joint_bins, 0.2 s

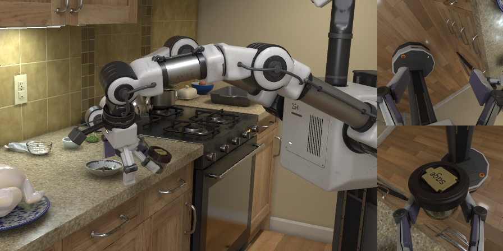R joints 118 2 72 3 -96 14, 503 -246 86, -76 7 -64, 22 97 -15, 62. L joints 121 -2 43 23 -84 -171, 704 143 201, -10 -37 -92, 21 -91 35, 92. Torso joints 670. Camera 966 1229 554, -35 -91 -22, -93 35 4

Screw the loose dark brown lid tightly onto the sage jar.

131 131 138 103 135 105 121 128 128 128 128 128 128 245 128
